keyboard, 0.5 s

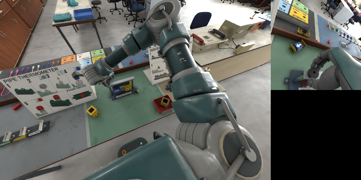R -186 483 365, 0 100 0, 5 0 100, 21, tips 16 27 124, 24 64 125, 7 63 125, -10 42 56, -22 42 51. Base. Head -24 57. Camera 656, 0 84 54, 100 0 0

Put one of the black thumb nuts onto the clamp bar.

> d1 f4 s1 e11 x14
